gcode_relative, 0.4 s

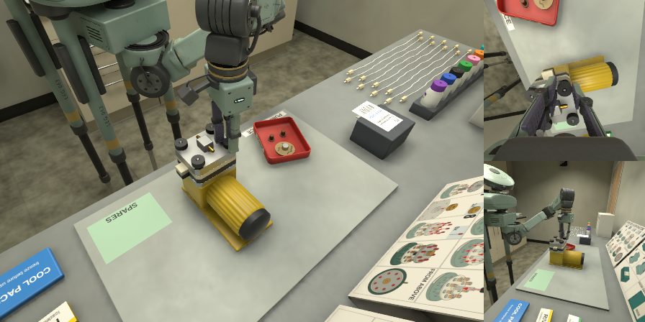R 620 -142 180, 0 0 -100, 88 -47 0, 27. Base. Camera 879 -473 574, -38 56 -74, 81 58 2

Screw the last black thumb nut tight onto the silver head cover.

G91 G1 X-0.4 Y-1.2 Z0.1 A0.1 B-0.1 C-45.5 S18.5
